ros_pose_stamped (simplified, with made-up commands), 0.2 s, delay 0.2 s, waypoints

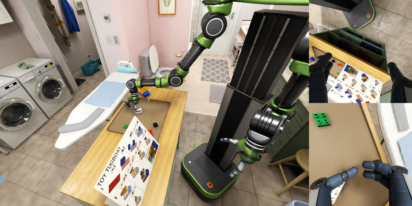R 532 -573 70, 40 -27 -88, 32 -85 41, 8, tips 0 -13 129, 12 12 130, -12 12 130. L 360 211 265, 4 -40 -92, 56 77 -31, 126, tips 0 75 145, 12 -74 147, -12 -74 147. Base. Camera 787 325 880, -37 -66 -65, -84 54 -6
right_pose: {position: {x: 0.5316, y: -0.5726, z: 0.0703}, orientation: {x: 0.947, y: 0.202, z: 0.172, w: 0.180}}
right_gripper: {position: 0.0080}
right_thumb: {thumb_x: 0.0000, thumb_y: -0.0132, thumb_z: 0.1291}
right_index: {index_x: 0.0115, index_y: 0.0120, index_z: 0.1304}
right_middle: {middle_x: -0.0115, middle_y: 0.0118, middle_z: 0.1305}
left_pose: {position: {x: 0.3603, y: 0.2108, z: 0.2653}, orientation: {x: 0.285, y: 0.937, z: -0.188, w: 0.078}}
left_gripper: {position: 0.1261}
left_thumb: {thumb_x: 0.0000, thumb_y: 0.0752, thumb_z: 0.1454}
left_index: {index_x: 0.0115, index_y: -0.0741, index_z: 0.1465}
left_middle: {middle_x: -0.0115, middle_y: -0.0741, middle_z: 0.1465}
base: {forward: 0.0000, left: 0.0000, turn_left: 0.000}

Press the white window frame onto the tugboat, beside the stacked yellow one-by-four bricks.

right_pose: {position: {x: 0.4989, y: -0.5639, z: 0.0682}, orientation: {x: 0.992, y: 0.021, z: 0.096, w: 0.080}}
right_thumb: {thumb_x: 0.0000, thumb_y: -0.0135, thumb_z: 0.1293}
right_index: {index_x: 0.0115, index_y: 0.0123, index_z: 0.1305}
right_middle: {middle_x: -0.0115, middle_y: 0.0120, middle_z: 0.1306}
left_pose: {position: {x: 0.3602, y: 0.2113, z: 0.2653}, orientation: {x: 0.279, y: 0.939, z: -0.183, w: 0.077}}
base: {forward: -0.0004, left: -0.0003, turn_left: 0.000}
